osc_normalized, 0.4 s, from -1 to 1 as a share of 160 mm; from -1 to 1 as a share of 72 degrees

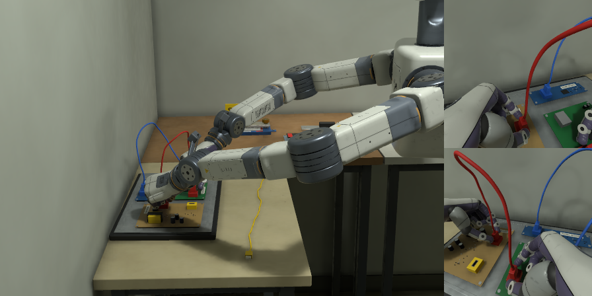R 665 56 51, -9 65 -76, 99 16 2, 12, tips 15 28 124, 15 66 125, 7 44 71, -10 41 62, -22 40 56. L 726 156 52, 8 -64 -77, -100 -7 -4, 8, tips 16 -32 124, 15 -65 125, 6 -45 62, -10 -43 56, -22 -42 51. Base. Camera 332 1670 678, 15 -94 -30, -99 -15 -3

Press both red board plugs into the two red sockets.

[0.003, -0.012, 0.012, 0.000, 0.000, 0.000, 0.68, 0.002, 0.007, 0.001, 0.000, 0.000, 0.000, 0.000, -0.007, 0.010, -0.004, -0.006, 0.043, 0.006, -0.003, 0.034, -0.002, 0.009, 0.011, 0.000, 0.000, 0.000, 0.69, -0.003, 0.013, 0.003, 0.000, -0.001, 0.001, 0.000, 0.010, 0.054, 0.001, 0.010, 0.028, -0.004, 0.005, 0.023, 0.000, 0.000, 0.000]
